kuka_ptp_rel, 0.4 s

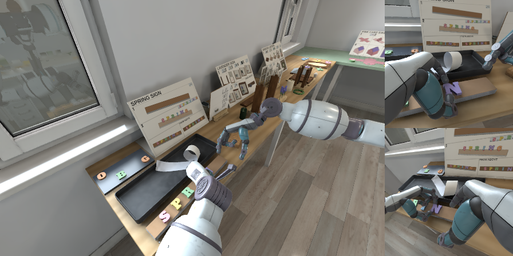R joints 37 52 -25 107 87 -59 18, 594 -206 99, -35 59 -73, 92 35 -16, 55, tips 21 6 153, 21 110 155, 8 55 93. L joints 43 27 -58 114 -5 -62 93, 616 -85 23, 22 -53 -82, -97 -23 -11, 19, tips 25 -29 133, 26 -82 136, 9 -55 81. Torso joints 486. Base. Camera 252 227 633, 66 -46 -60, -59 -81 -3

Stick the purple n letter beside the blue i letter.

R: PTP_REL {A1 0.20, A2 -0.34, A3 -0.37, A4 0.45, A5 -0.76, A6 0.12, A7 0.78}
R: GRIP(55.9)
L: PTP_REL {A1 1.61, A2 0.80, A3 0.28, A4 1.80, A5 2.36, A6 -1.81, A7 -0.28}
L: GRIP(29.4)
L: SET_thumb({thumb_x -0.8, thumb_y 6.0, thumb_z -0.6})
L: SET_index({index_x -1.0, index_y -7.4, index_z -0.9})
L: SET_middle({middle_x 0.0, middle_y 0.0, middle_z 7.7})
